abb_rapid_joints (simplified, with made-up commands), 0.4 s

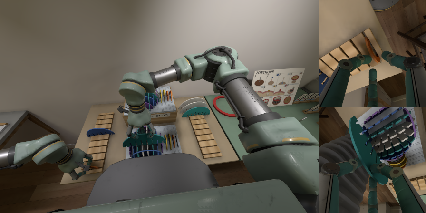R joints 97 7 -99 110 -104 93 -48, 338 46 233, -18 0 -98, 50 -86 -9, 26, tips 0 -30 146, 3 2 144, -26 16 147. L joints 87 76 -125 137 -142 78 -134, 271 348 87, 0 0 -100, -100 -1 0, 30, tips 0 29 147, 10 -6 147, -25 -14 147. Torso joints 450. Base. Camera 103 -6 683, 65 -8 -75, -11 -99 0
T_ROB_R: MoveAbsJ [96.6,7.0,-98.8,110.0,-104.4,93.3,-48.2], v10, fine, tool0;
T_ROB_R: g_MoveTo 26.5;
T_ROB_R: Set_thumb [0.0,-29.8,145.8];
T_ROB_R: Set_index [2.6,1.9,143.8];
T_ROB_R: Set_middle [-26.4,15.7,146.6];
T_ROB_L: MoveAbsJ [86.7,76.2,-124.6,137.3,-142.3,78.0,-133.7], v10, fine, tool0;
T_ROB_L: g_MoveTo 29.9;
T_ROB_L: Set_thumb [0.0,29.0,147.3];
T_ROB_L: Set_index [9.9,-5.8,146.6];
T_ROB_L: Set_middle [-24.7,-14.1,146.5];
Set_torso [450.2];
Set_base [0.0,0.0,0.0];

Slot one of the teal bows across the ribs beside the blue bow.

T_ROB_R: g_MoveTo 23.4;
T_ROB_R: Set_thumb [0.0,-28.9,145.6];
T_ROB_R: Set_index [0.0,0.4,142.1];
T_ROB_R: Set_middle [-25.1,16.4,146.3];
T_ROB_L: g_MoveTo 26.7;
T_ROB_L: Set_thumb [0.0,23.4,147.8];
T_ROB_L: Set_index [12.9,-7.4,146.6];
T_ROB_L: Set_middle [-21.8,-12.6,148.3];
